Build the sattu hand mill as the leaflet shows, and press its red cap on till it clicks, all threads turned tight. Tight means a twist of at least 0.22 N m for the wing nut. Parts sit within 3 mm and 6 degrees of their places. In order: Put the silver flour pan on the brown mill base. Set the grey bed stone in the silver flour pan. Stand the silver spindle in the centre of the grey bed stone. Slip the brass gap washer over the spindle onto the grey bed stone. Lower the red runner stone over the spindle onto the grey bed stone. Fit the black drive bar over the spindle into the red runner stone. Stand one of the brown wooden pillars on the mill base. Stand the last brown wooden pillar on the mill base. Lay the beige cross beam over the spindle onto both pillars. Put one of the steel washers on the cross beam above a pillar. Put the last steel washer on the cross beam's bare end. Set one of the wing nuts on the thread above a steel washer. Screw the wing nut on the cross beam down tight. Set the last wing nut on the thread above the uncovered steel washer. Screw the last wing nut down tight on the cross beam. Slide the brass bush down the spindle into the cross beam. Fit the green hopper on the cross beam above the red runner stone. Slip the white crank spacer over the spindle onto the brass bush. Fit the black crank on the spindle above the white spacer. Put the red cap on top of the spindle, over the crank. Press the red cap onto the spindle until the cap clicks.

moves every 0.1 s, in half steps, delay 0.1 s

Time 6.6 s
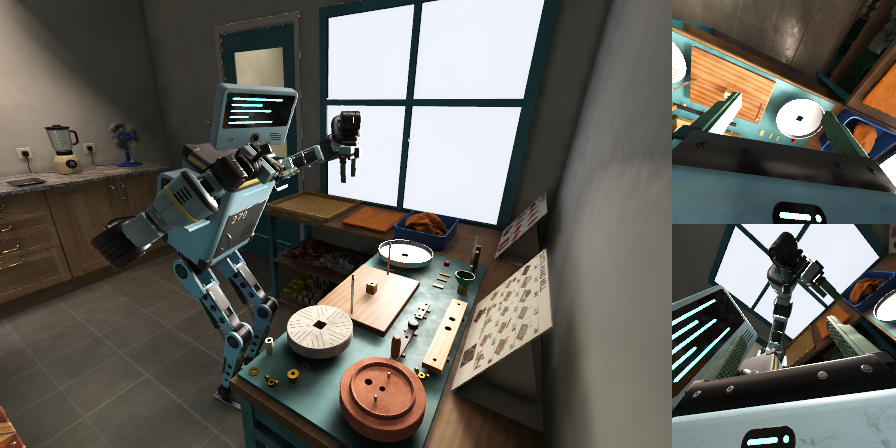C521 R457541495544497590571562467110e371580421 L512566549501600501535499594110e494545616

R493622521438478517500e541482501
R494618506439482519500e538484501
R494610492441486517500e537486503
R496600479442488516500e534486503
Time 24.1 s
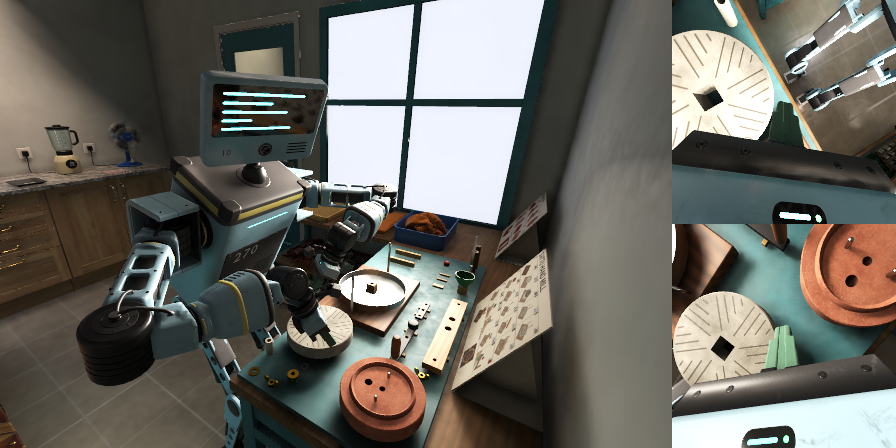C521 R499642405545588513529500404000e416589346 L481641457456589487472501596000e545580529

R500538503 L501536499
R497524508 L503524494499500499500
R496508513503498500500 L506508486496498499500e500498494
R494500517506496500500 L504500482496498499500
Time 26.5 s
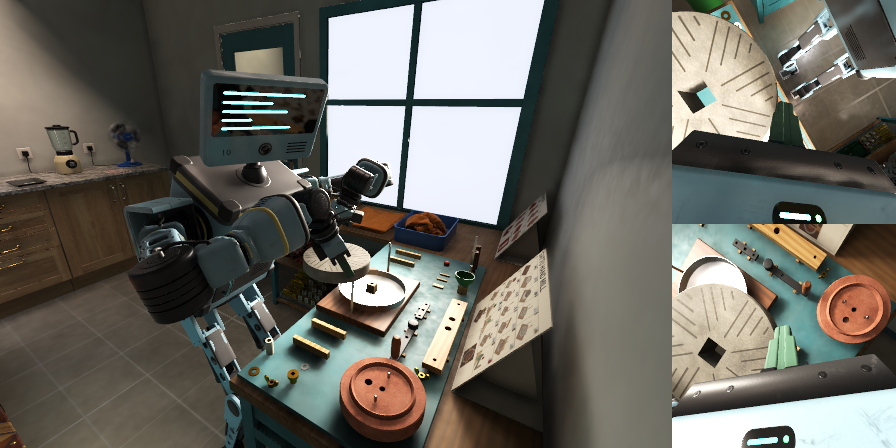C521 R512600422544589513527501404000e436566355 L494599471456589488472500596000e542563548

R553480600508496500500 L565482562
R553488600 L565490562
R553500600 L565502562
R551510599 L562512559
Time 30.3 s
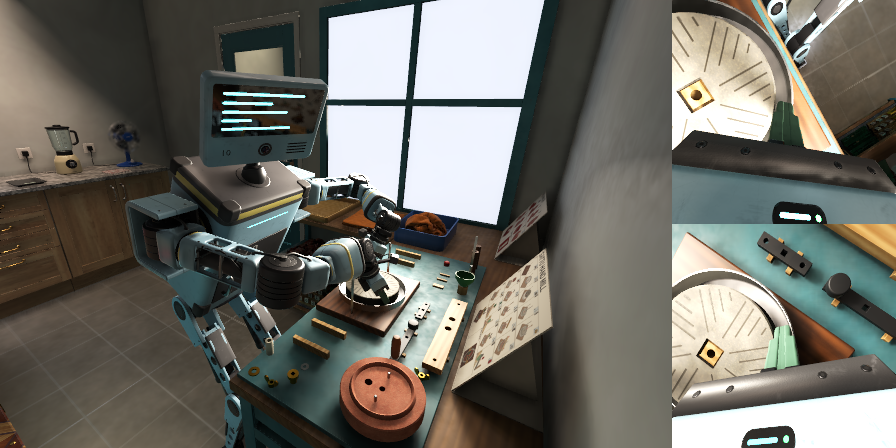C521 R542648461545588513526501403000e471588393 L525647511456589487473500596000e524583589

R479458490 L500452500500494500510
R469436492 L506438497500480500507
R463426492500498500510e487452470 L510434496500468503505
R459418490500488497507e479448459 L520434497499464504500
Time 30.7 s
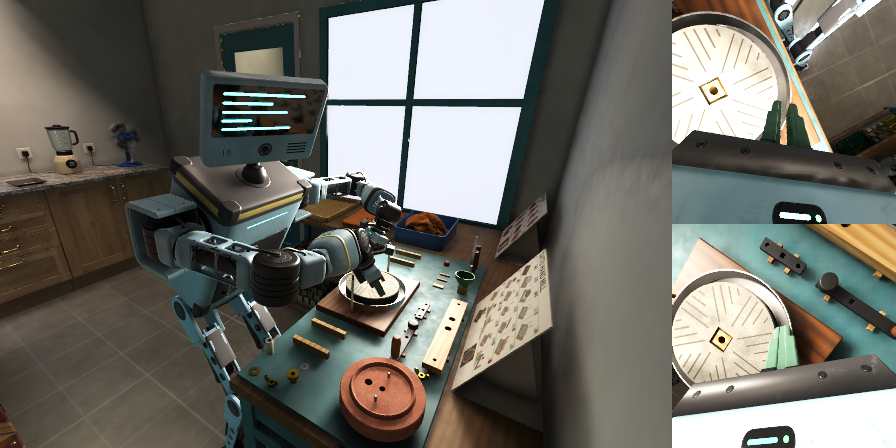C521 R537638459545588513526501403000e469583389 L526636511457589483462500593005e522581592

R456414490501476493506e470456451 L528438497497464503504
R452412489504470493500e463460446 L538442496497464503500
R448412487504466493510e459462448 L547448496499462501503
R441420480503464492500 L555456498499462501500
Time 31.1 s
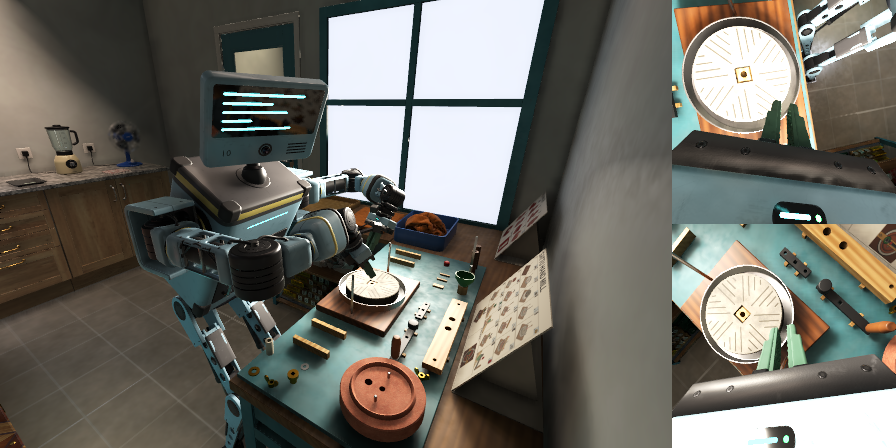C521 R527619456546586523543501410016e463573379 L533623510462587470438500579013e518578595

R432430472504466493505 L559462500497464503503
R424450463506466494500 L564468498497464503500
R418470455507464493506 L566474498499462501504
R416494448507464493500 L569478498499462501500
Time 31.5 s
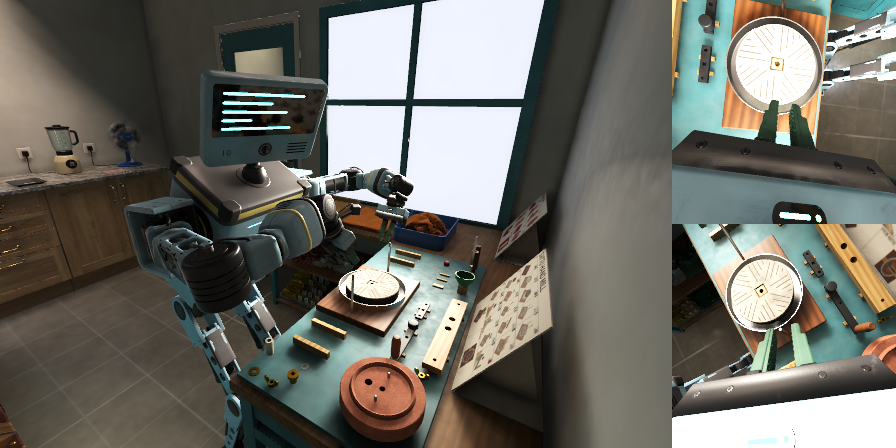C521 R511605449543582538565500424027e450569365 L546615510471586458418500558020e517577596

R416516445506466494505e399536434 L569482498497464500503
R421534444507466496500e395544444 L571486500497464500500
R425546445507464496506e395554455 L572488501497462500503
R428552445507464496500e395554466 L572488501497464500500
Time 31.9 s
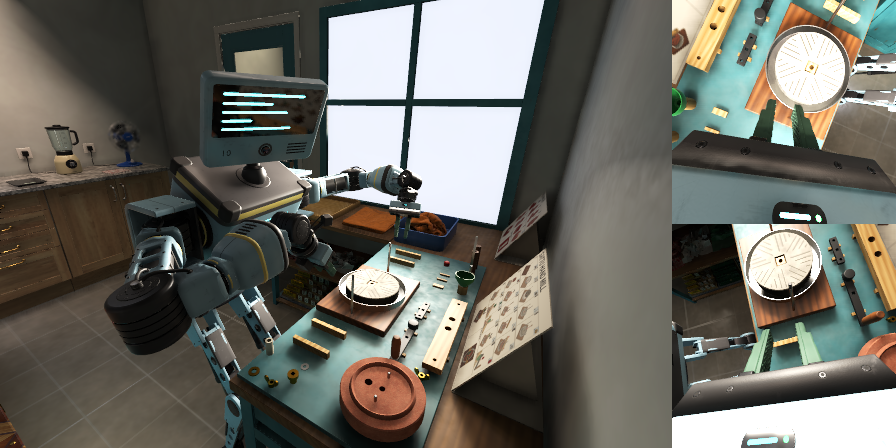C521 R493609437536577552583500444038e428577350 L562611510483585450405500532026e519577594

R429554446508466497506e392546475 L572488501497464500503
R429554446508466497500 L574488503497462500500
R428556445508464497505 L574490503499462499504
R428556445508464497500 L574490503499464499500
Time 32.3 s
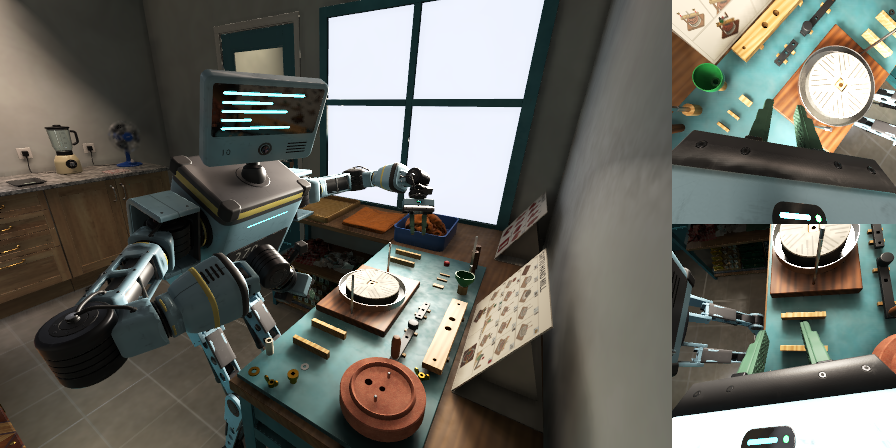C521 R477621425522573565595500467049e405587344 L578608510498584445400500504033e522576591

R429556446508464497500 L574488503496462499503e514492486
R431558448507464499500 L574488503496462499500e516486484
R431560448508464500500 L574488505497462497503e515492479
R433566448508464500500 L574490505499464499500e518496476
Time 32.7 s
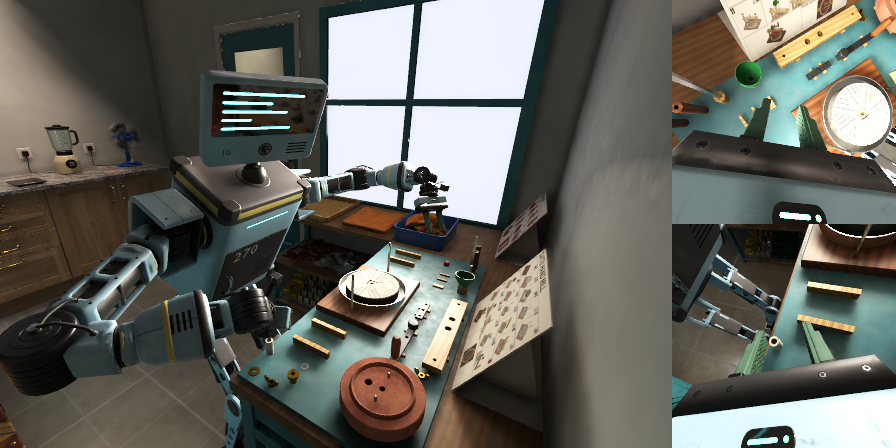C521 R461634413505568574600500494049e388592345 L594605511514582445403500475039e525575588

R439570454508466500500 L572490504499464499500
R453574465507470501500 L574492503497462497500
R469572477506474500500 L575494504497462497500
R484560490503484500500 L575496507497462497500
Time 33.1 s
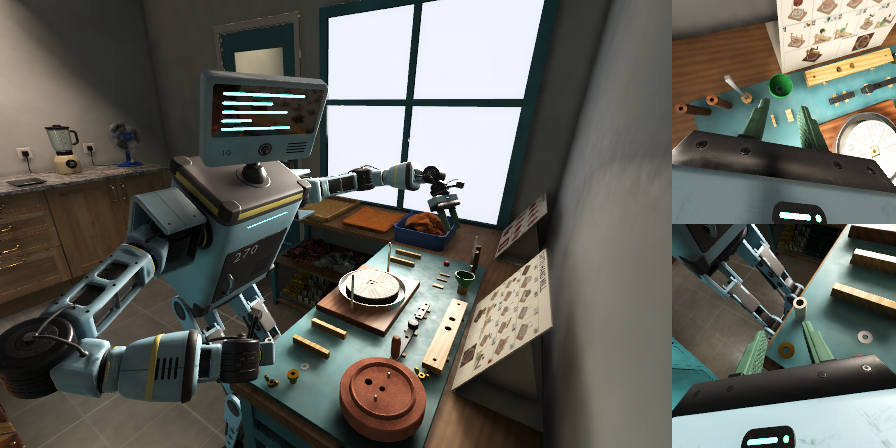C521 R449649404487562577598500517049e383596346 L611603512530581450414500449039e530574582

R496544499 L572498507497462497500
R500524500 L572504507497464497500
L569512507497464497500
L558528507500464497500
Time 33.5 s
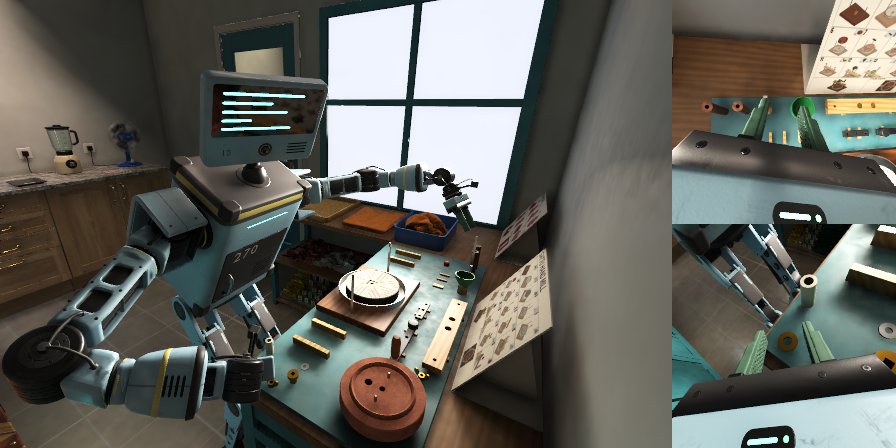C521 R447657403483561577598500522049e385600347 L627603513544580458432499427039e535573573

L542544506500468497500
L523548503500480497500
L507542501
L500526500
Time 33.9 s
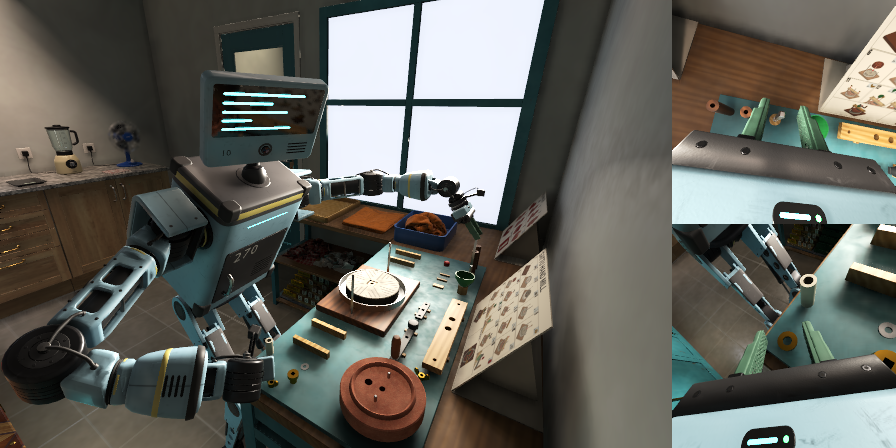C521 R448657403483562577598500522049e385600347 L635612514552579468447500415039e538575568

hold
hold
hold
L499512501499500501500
L500524503499500501461
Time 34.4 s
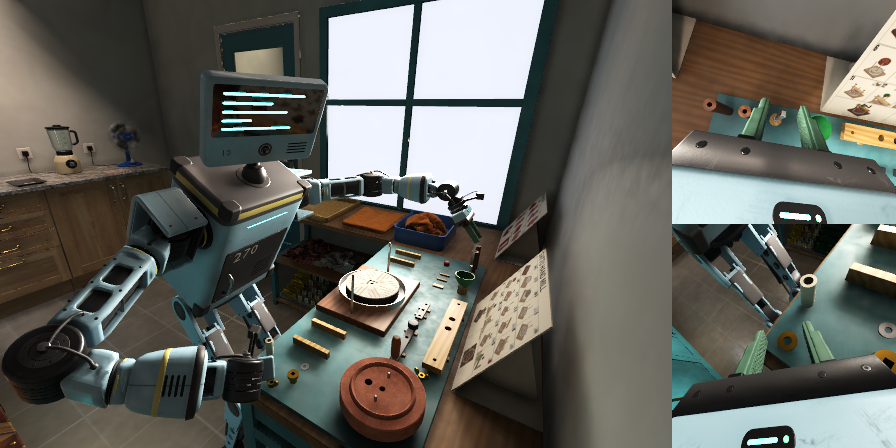C521 R448657403483562577598500522049e385600347 L635614514553579468447500415039e537576568

L501518501
hold
hold
hold
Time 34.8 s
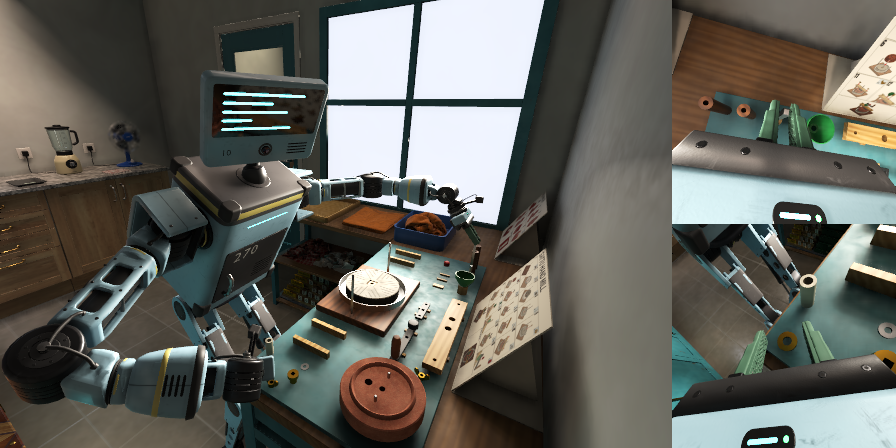C521 R448657403483562577598500522049e385600347 L635618515552579467447499415007e537577568

hold
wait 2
L500476500e501484499
Re504494499 L497452500500502500500
L487430496500510500500
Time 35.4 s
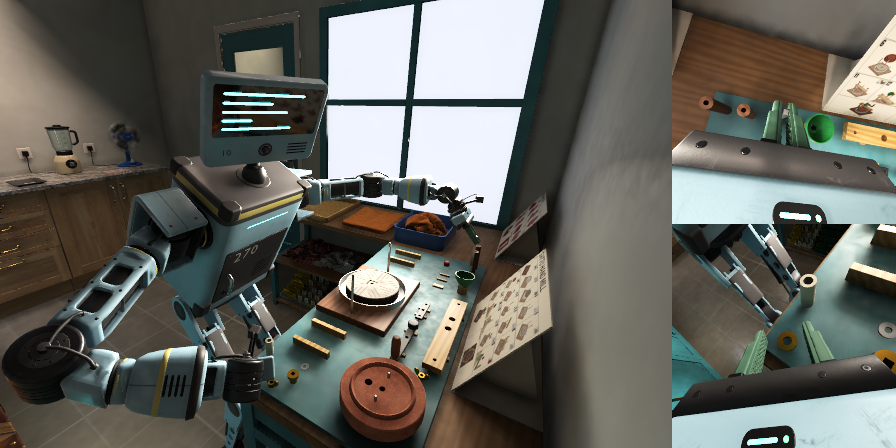C521 R448657403483562577598500522049e385600347 L635616515552579467447500415007e538576568

L475424492500520500500
L450438482500528500500
L429454475500534500500
L416470473499536501500
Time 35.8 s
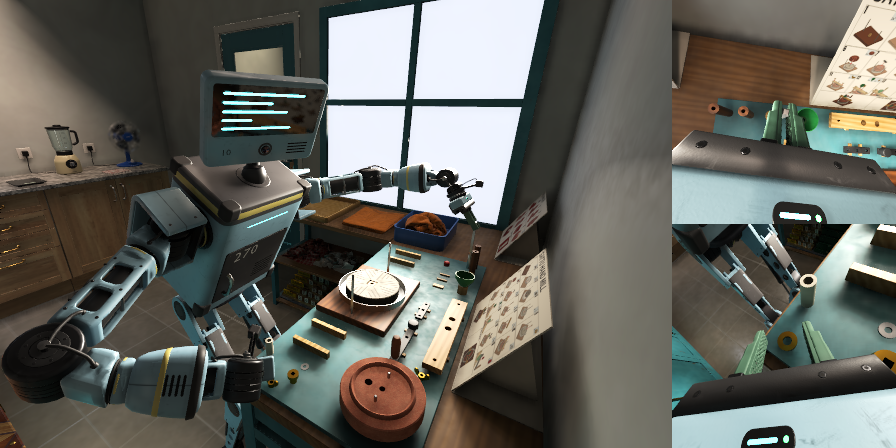C521 R448657403483562577598500522049e385599346 L629601512547579461436500423007e536571571

L414478473499538501500
L412486472500538500500
L411490471500538500500
L409492472500538500500
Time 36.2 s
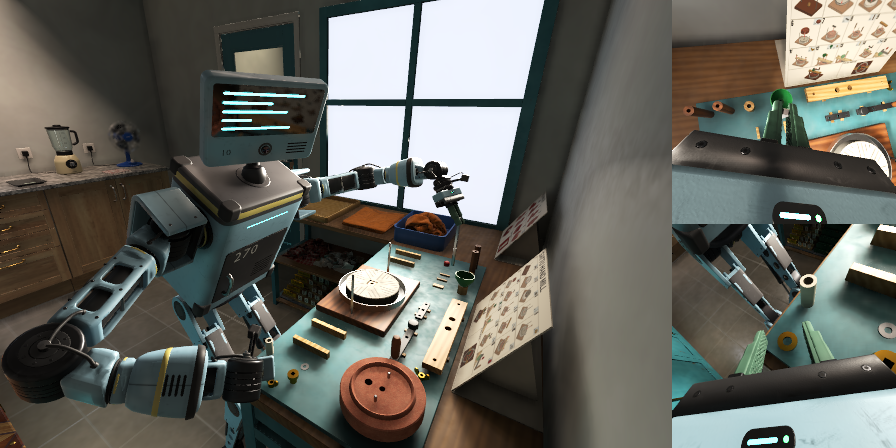C521 R448657403483562577598500522049e385599346 L610596506534579449417500444007e531571580

L409492472500538500500
L409494472499538501500
L409494472499536501500
L408494473500536500500
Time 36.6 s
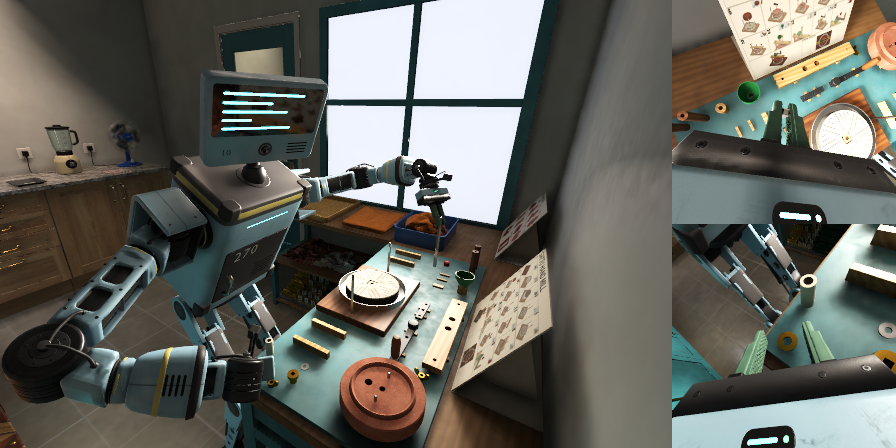C521 R448657403483562577598500522049e385599346 L590595500519579441405500470007e527573585

L408494473501538501500
L408494473500538503500
L409496475499538501500
Re500502500 L409496475500536500500e496494504
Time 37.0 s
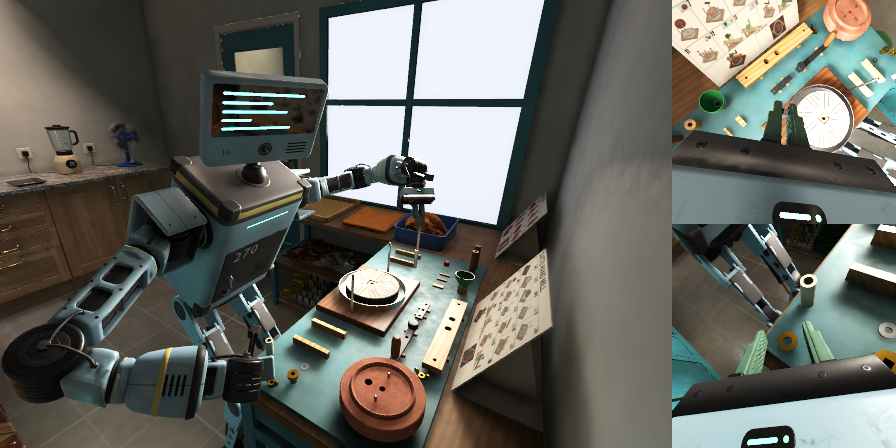C521 R448657403483562577598500522049e385599346 L570593494501579439400500498007e525573587

L409496475500536500500e500492500
L409500475499538501500e501496496
L411506476499538501500
L414516479500536500500
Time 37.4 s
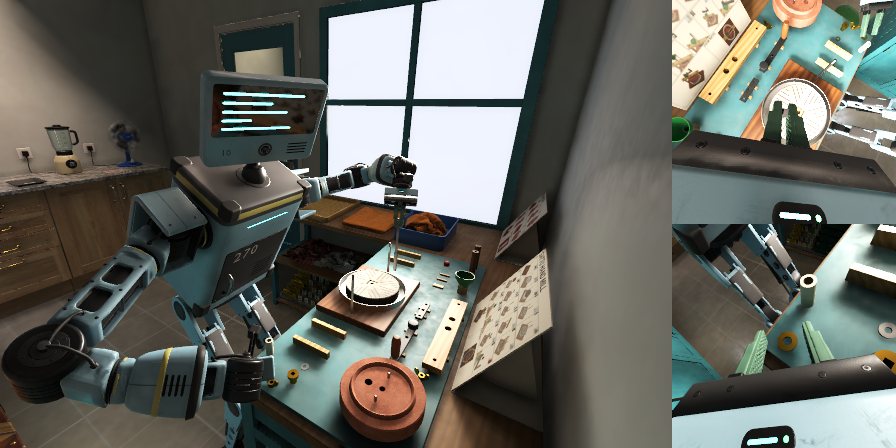C521 R448657403483562577598500522049e385599346 L550593489484579441403500526007e525572588

L421524480500534500500
L445534487500528500500
L470536493501520501500
L490524499501510501500
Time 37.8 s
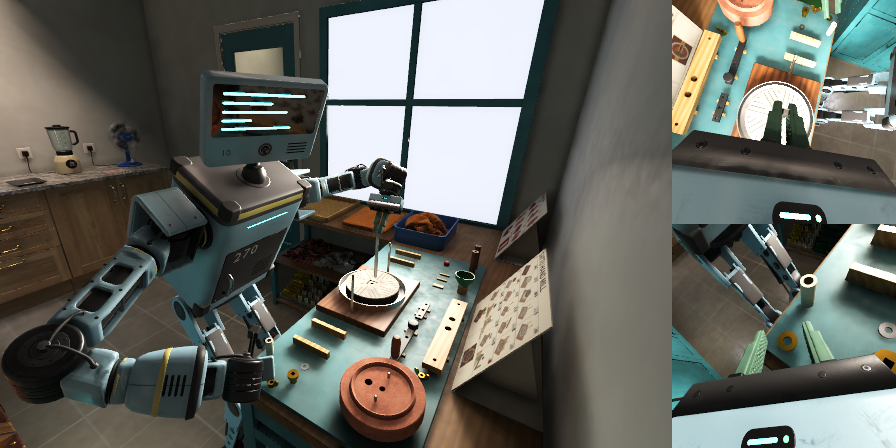C521 R448657403483562577598500522049e385599346 L533598485470579447413501549007e526573586

L499508501500504500500
hold
L500498500
R500502500 L501500499
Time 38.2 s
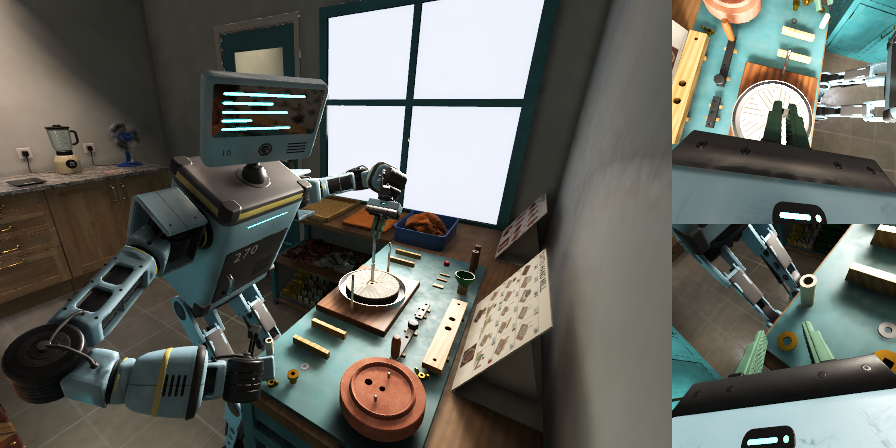C521 R448657403483562577598500522049e385599346 L532602485467579449416500554007e527574585

R501510501 L501508499
R503518503501498501500 L501516499
R503514500 L500522500
R501506499500500500460 L500528500
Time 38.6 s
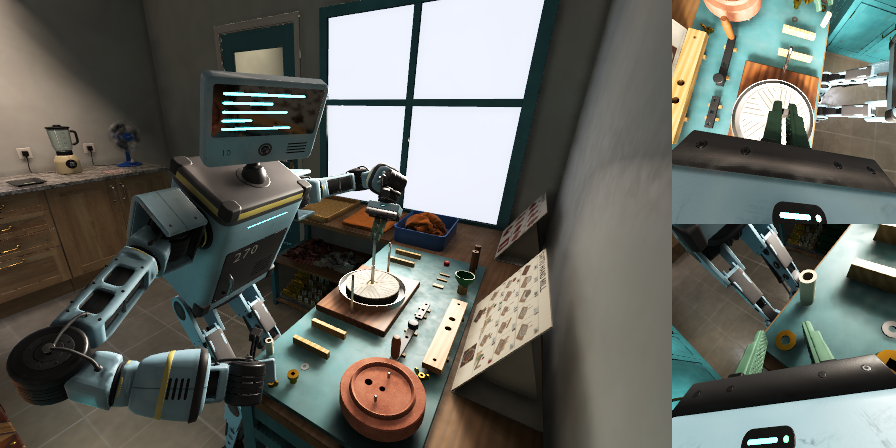C521 R448659404482561577597500523049e386601347 L532604484467579449416500554007e527575585

R500504500500502500460 L500528500
R500504500500500500460 L500524500
R499504499499500499469 L500522500
L500522500
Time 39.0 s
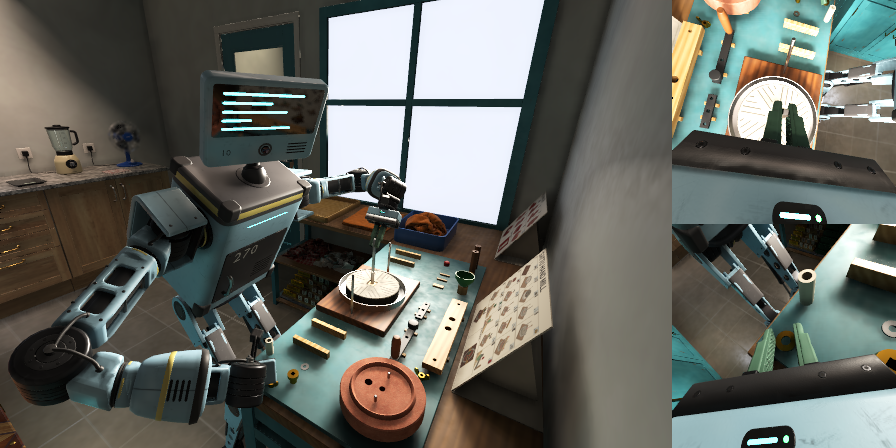C521 R448659404482560578597500523026e387601347 L532610484467579448416500554007e527576586

L500512500
hold
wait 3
L500500500500500500523
hold
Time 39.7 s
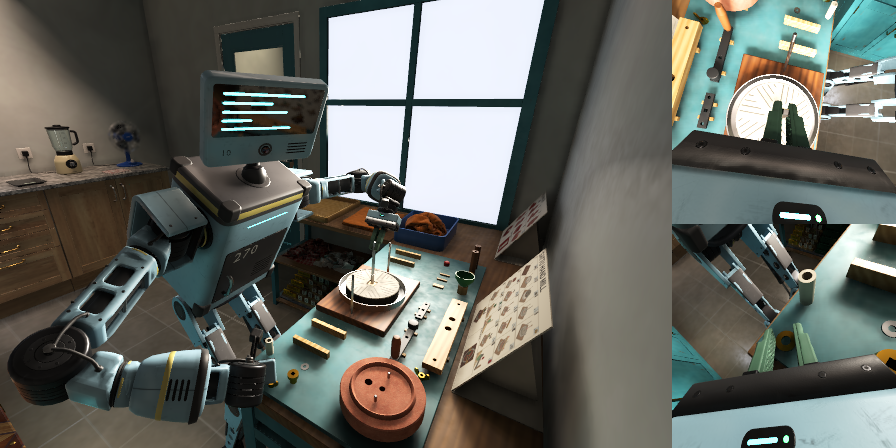C521 R448659404482561577597500522026e386601347 L532612485467579448416500554007e526577586

hold
hold
R501492501 L504494504
R504470504 L510478513
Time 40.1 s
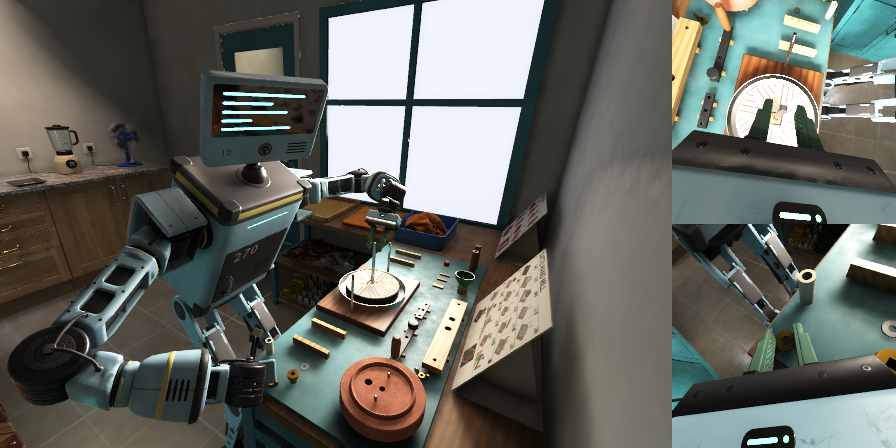C521 R448659404482561577597500522026e386601347 L532612485467579448416500554030e526577586

R516446516500502500500 L526466517500492500500
R534432534500506500500 L547462518501480499500
R551430551500506500500e542490494 L568472505504472499500
R561436558501506501500e561494496 L581490484507470499500
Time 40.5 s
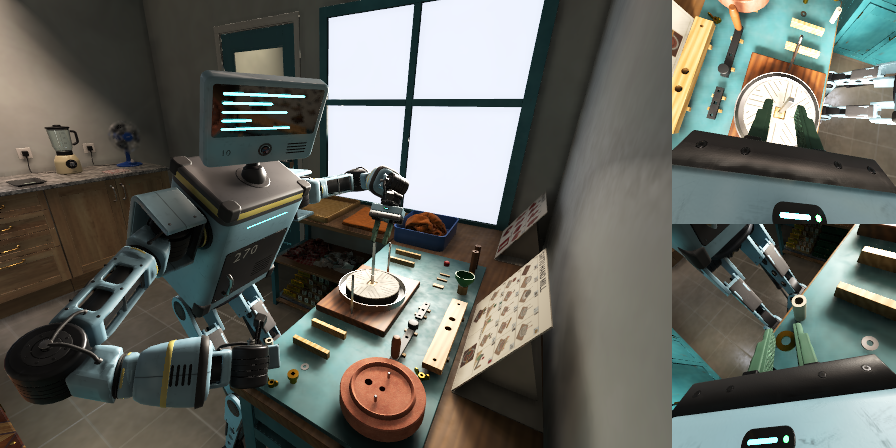C521 R452649408484561577598500520026e388599346 L538606488472579446412500547030e525576588

R565444562503506500500 L588508469506470497500e527490467
R567448566501506499500 L585518463506468497500e528488460
R568450568500506500500 L580522462506468497500
R568452568500506500500 L580526462504468499500
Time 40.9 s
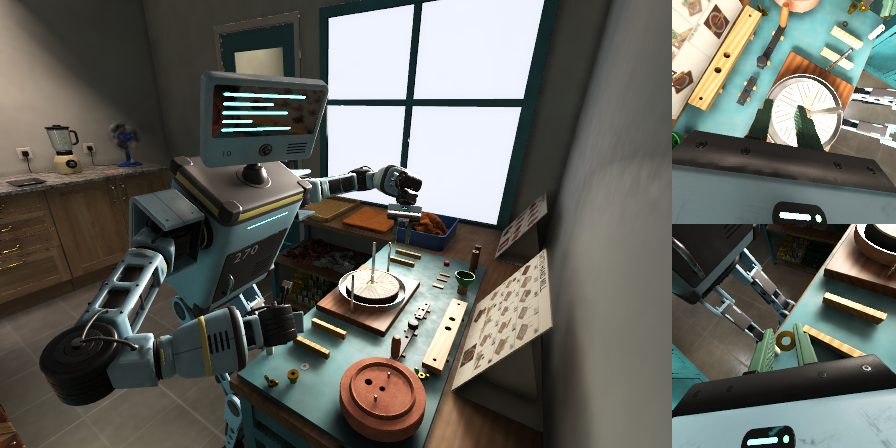C521 R466636421487561578599500516026e403598346 L556606483485582445403499525030e530574581

R570456569501506499500 L576532463504468499500
R570456569501506499500e585490522 L566534467504472499500
R568454568500506500500e586482527 L549534476504478499500
R568454568500508500500e585480534 L531530486503484497500
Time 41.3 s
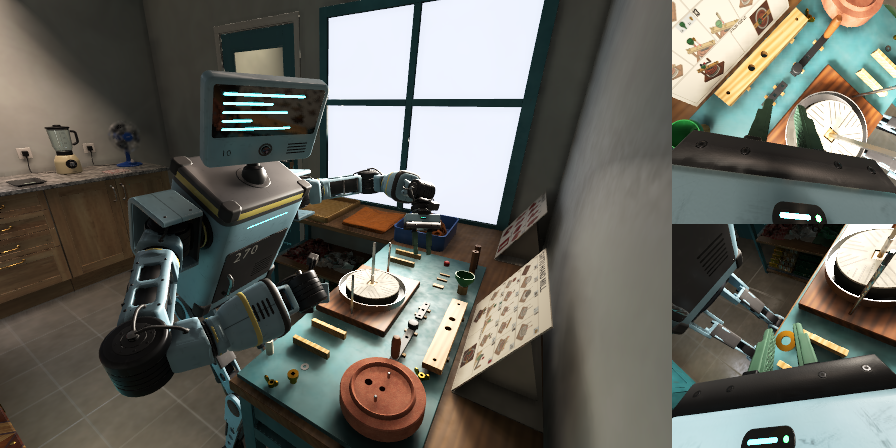C521 R481626437490561579599500512026e423597350 L573612475498584446400499503030e536574571

R570456569501508499500e582480539 L514522494501490499500
R570456569501506499500e581476544 L504510499
R568456568500506500500
R568454568500506500500
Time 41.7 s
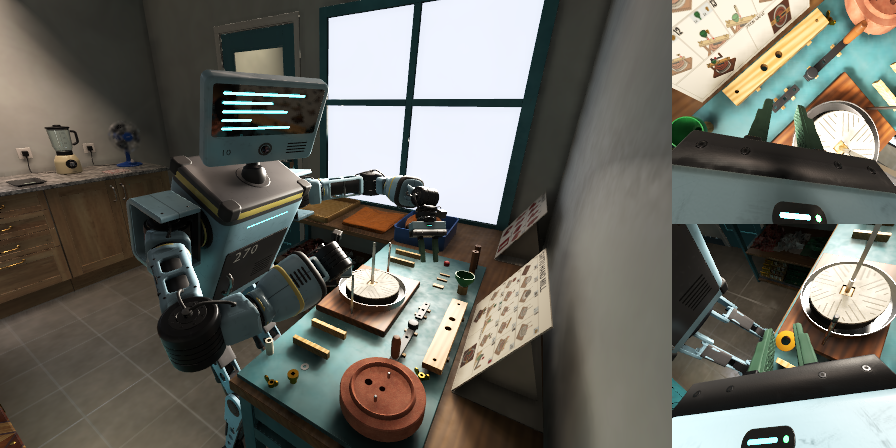C521 R497616452494561579600500507026e442592359 L577617473503585447400500494030e537575569

R568454568501506499500
R568456568501506499500
R570458569500508500500
R571460570500508500500
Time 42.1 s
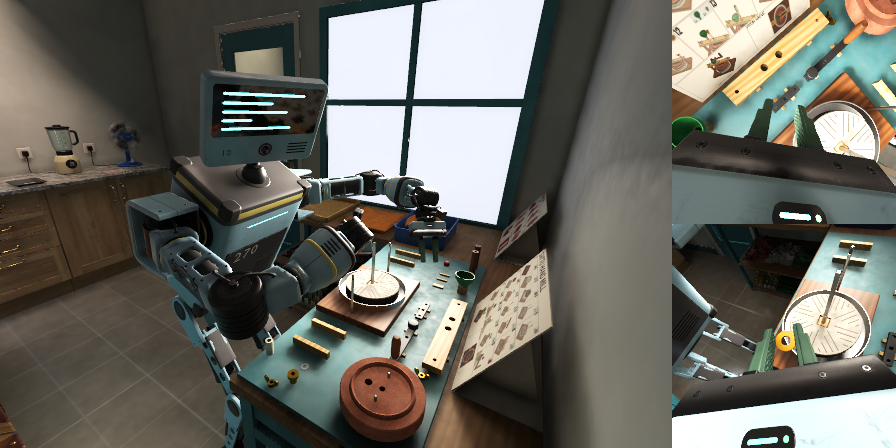C521 R512606467497561579600500503026e458586372 L577617473503585447400500494030e537575569

R571468570501506499500
R572478569501506499500e548474582
R561498558500506500500
R537522537
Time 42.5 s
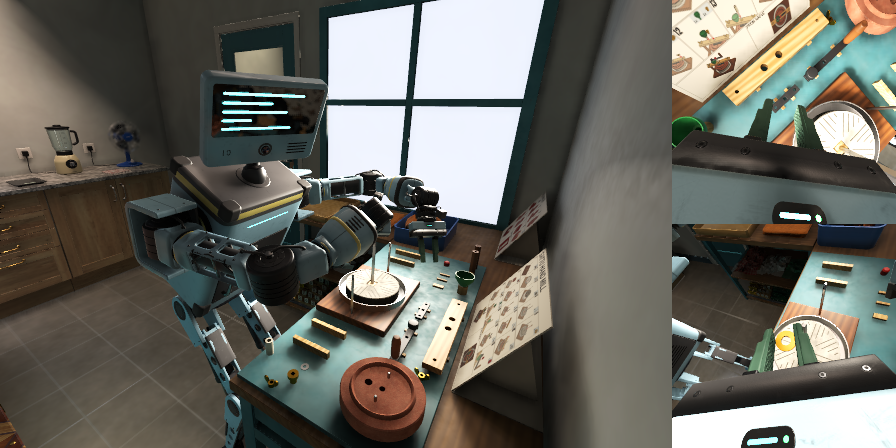C521 R528599483500561580600501499026e470580390 L577617473503585447400500494030e537575569

R518528516501504499500
R508516503
hold
hold
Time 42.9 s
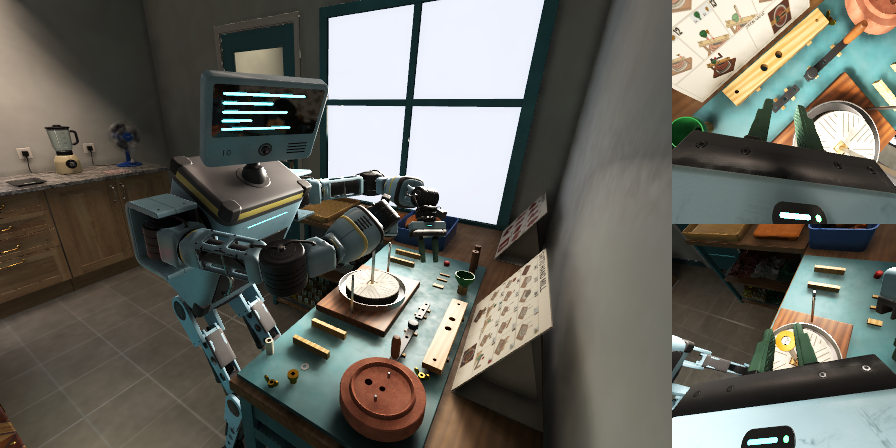C521 R533603488503560580600501496026e473582396 L577617473503585447400500494030e537575569

L500500500
R499502499499498501500
R500508497497496500500
R501512499
R501514499
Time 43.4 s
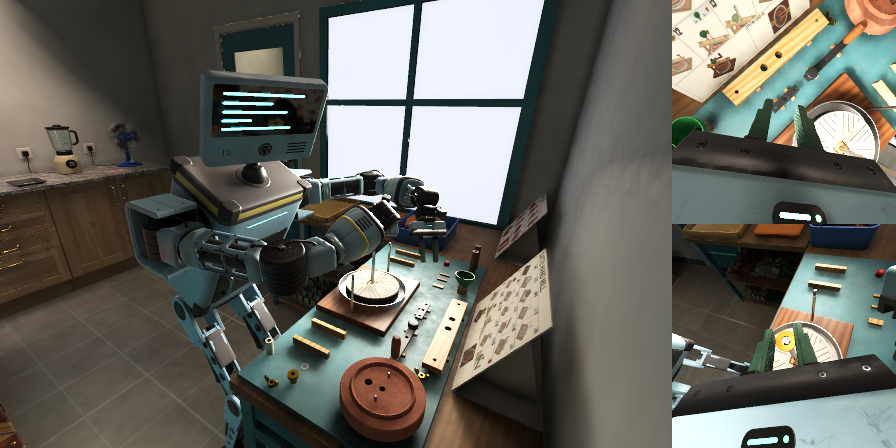C521 R533604488502561579600501498026e473582397 L577617473503585447400500494030e537575569

R500512497
hold
hold
hold
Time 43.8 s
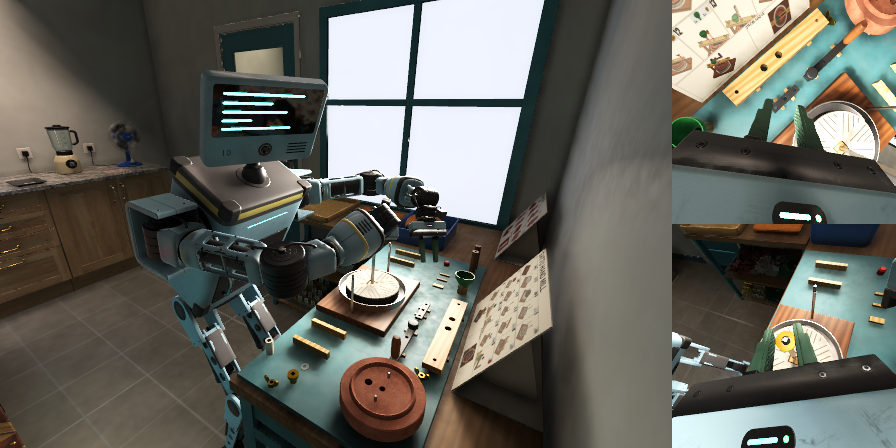C521 R533606488501561579600500498026e473583396 L577617472503585447400500494030e537575569

R500518503501500501500
R500538503
R500550503
R501550501
